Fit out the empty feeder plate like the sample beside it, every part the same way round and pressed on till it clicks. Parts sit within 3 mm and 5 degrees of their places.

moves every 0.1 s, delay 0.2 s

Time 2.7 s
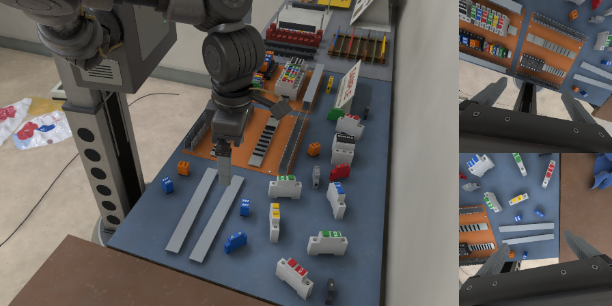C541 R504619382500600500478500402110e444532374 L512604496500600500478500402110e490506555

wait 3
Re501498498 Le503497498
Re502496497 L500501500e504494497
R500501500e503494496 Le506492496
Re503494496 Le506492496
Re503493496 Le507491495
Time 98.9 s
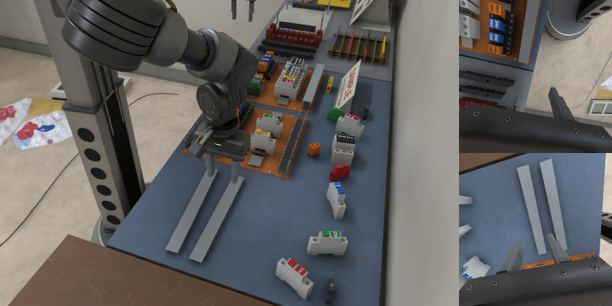C541 R499651401501600500406500535047e468545365 L515640610500600500406500534056e491545658

R498499496e495502498
R499500498
hold
hold
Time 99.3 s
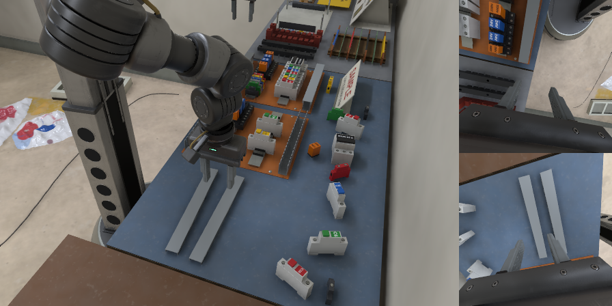C541 R497650398501600500407500536047e462546362 L515640610500600500406500534056e491545658

hold
R501505501
R501514501500500501500
R501532501
R501548500
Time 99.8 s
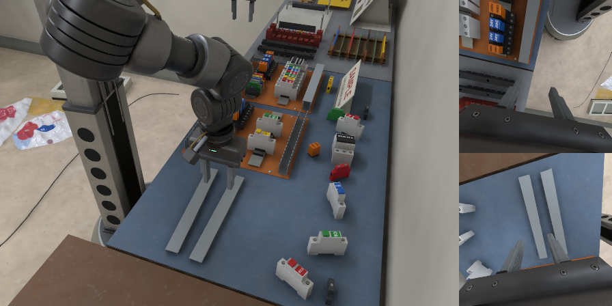C541 R497652398501600500407500536047e462546362 L515640610500600500406500534056e491545658

R500558500
R500557499
R499543500
R500525500499500499471
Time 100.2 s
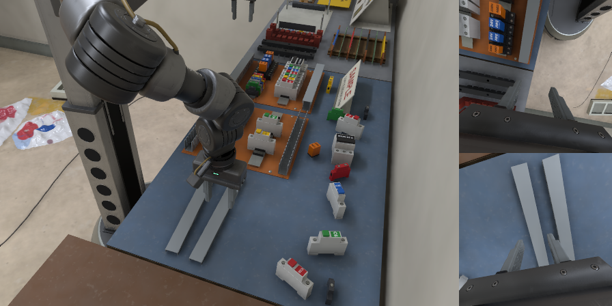C541 R498670398499600500407499536047e466557365 L515640610500600500406500534056e491545658

R500510500
hold
hold
hold
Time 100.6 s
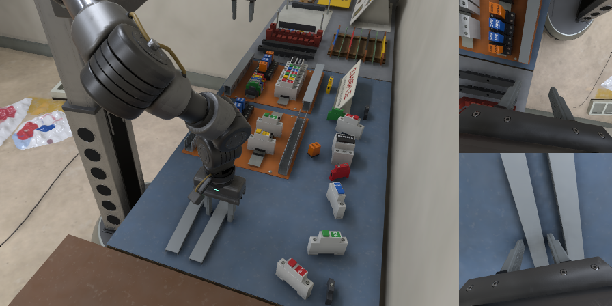C541 R497680398500600499407500536040e468565368 L515640610500600500406500534056e491545658

hold
R500498500
R500493500
R501485501
R505468506e502478495
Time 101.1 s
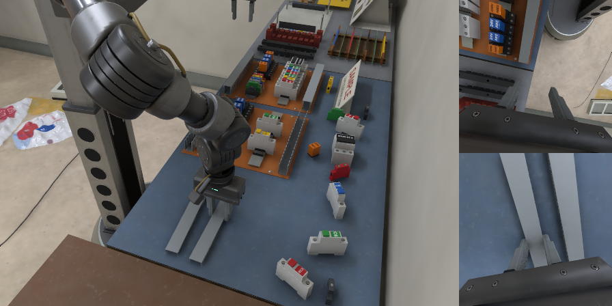C541 R497680398500600499407500536030e468565368 L515640610500600500406500534056e491545658

R511452513e508468497
R519451523
R526461534
R536479546500499501500
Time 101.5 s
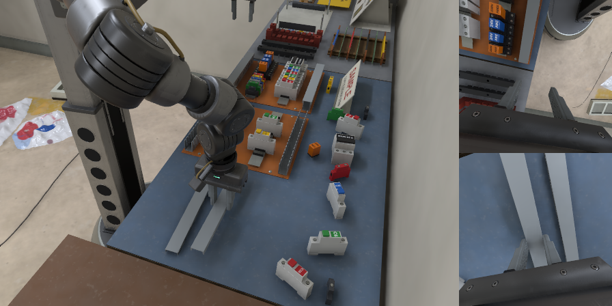C541 R499669400501600500407501536030e468558367 L515640610500600500406500534056e491545658

R545491555
R551499562
R553500566
R553501568500499499500
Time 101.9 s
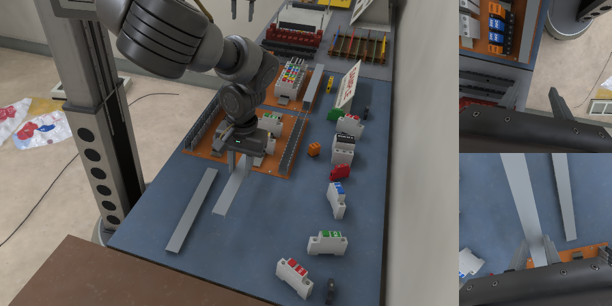C541 R510658414500600500406500535030e483553377 L515640610500600500406500534056e491545658

R553503568
R550508564e537510573
R546513558e529512572
R538517547
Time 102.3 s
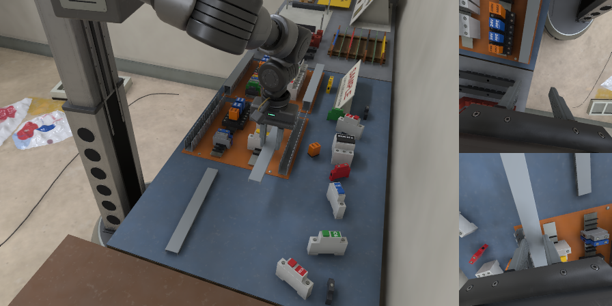C541 R530659440499600500406500535030e502557402 L516640610500600500406500534056e491545658

R530517536
R520512523500499499500
R511507513
R506503505
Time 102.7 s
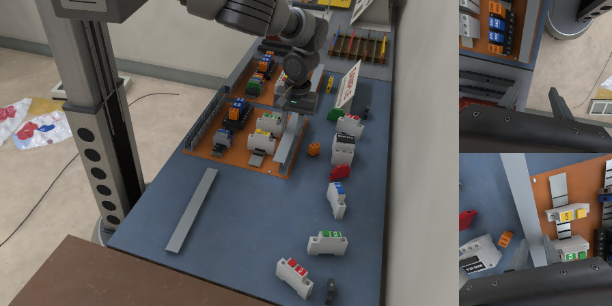C541 R548664463499600500406500535030e511562428 L516640610500600500406500534056e491545658

R503502502
hold
R500500500
hold
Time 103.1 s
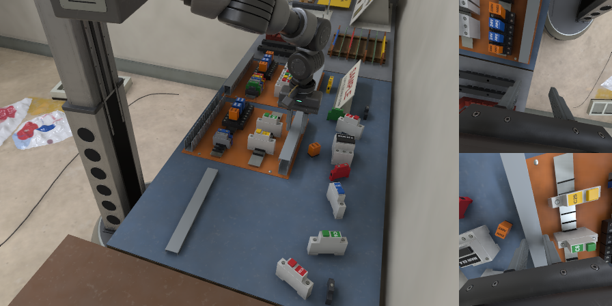C541 R552667467500600500406500534030e511564435 L515640610500600500406500534056e491545658

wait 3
R500500499
hold
hold
R499502499
R499505499
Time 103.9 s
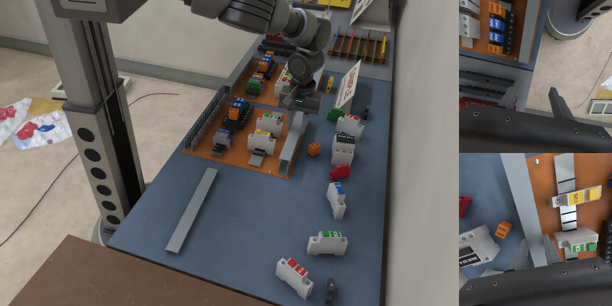C541 R552667467500600500406500534030e511564435 L515640610500600500406500534056e491545658

R499507499
R500508500
R500509500500501500500
R500510500
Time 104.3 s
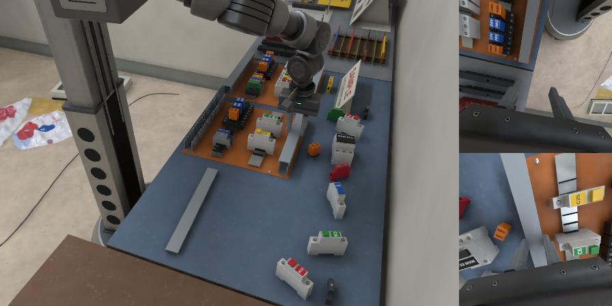C541 R551669467500600500406500534030e511565435 L515640610500600500406500534056e491545658

R500510501
R499511500
R499513500
R499515499
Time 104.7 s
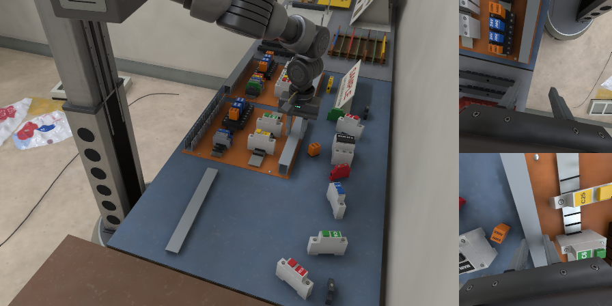C541 R552671467500600500406500534030e511568437 L515640610500600500406500534056e491545658

R499516499
R499515499
R499508499
R499501499
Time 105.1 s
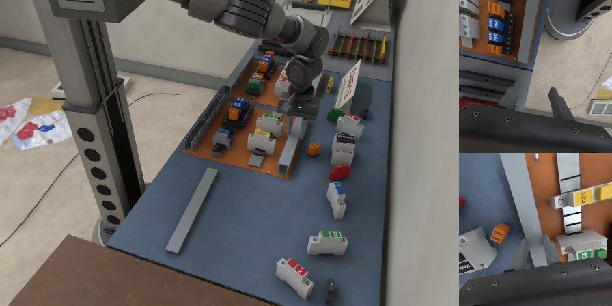C541 R552671467501600499406501534030e511568438 L515640610501600500406500534056e491545658

R499500499
hold
hold
hold
